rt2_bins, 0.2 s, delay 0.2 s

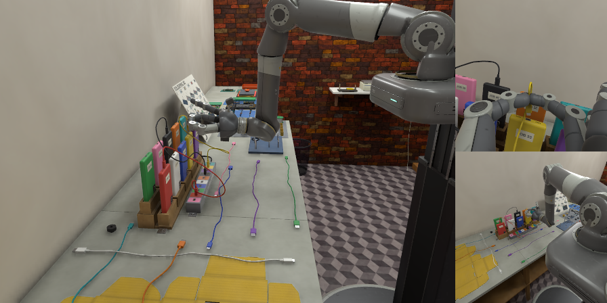R 713 -254 1011, 99 6 12, 4 -99 14, 0, tips 0 -14 158, 30 126 156, 0 5 160, -30 123 159. Base. Camera 583 951 1338, 0 -94 -34, -100 1 -1

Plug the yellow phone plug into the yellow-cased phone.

0 129 128 125 128 128 128 255 128 128 128 128 128 128 128 128 128 128 128 128 128 128 128
